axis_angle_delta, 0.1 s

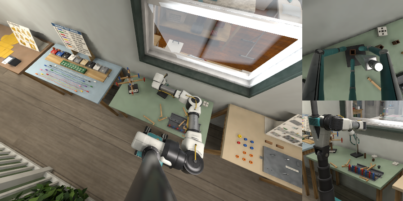R 665 121 167, 40 -16 -90, -74 -64 -22, 48, tips 0 -31 200, 26 15 199, -26 15 200. Base. Camera 38 20 1180, 35 15 -92, 39 -92 0

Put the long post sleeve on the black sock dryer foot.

position: 0.1 0.0 -1.6; rotation: -0.81 -0.28 0.52 0.5; gripper: 4.8; thumb: 0.0 0.0 0.0; index: 0.0 0.0 0.0; middle: 0.0 0.0 0.0
